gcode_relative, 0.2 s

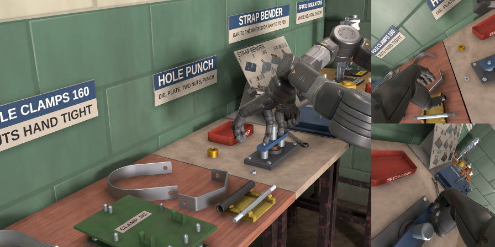R 518 -108 57, 0 -1 -100, 7 -100 1, 6, tips 17 31 106, 18 61 108, 7 44 74, -10 40 65, -21 39 59. L 536 189 153, 0 0 -100, -100 0 0, 46, tips 15 -16 125, 21 -77 126, 4 -78 125, -13 -78 122, -27 -80 109. Base. Camera 247 1334 606, 37 -87 -33, -92 -38 -4

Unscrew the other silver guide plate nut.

T1 G91 G1 X0.0 Y0.0 Z0.0 A0.0 B0.0 C0.0 S0.0
T1 M100 (thumb) 1.0 4.7 -2.2
T1 M100 (index) 1.1 -5.1 -3.4
T1 M100 (middle) 0.0 0.0 -1.0
T1 M100 (ring) 0.0 0.0 -2.0
T1 M100 (little) 1.0 0.0 -2.0
T2 G91 G1 X0.0 Y0.0 Z0.0 A0.0 B0.0 C0.0 S46.2
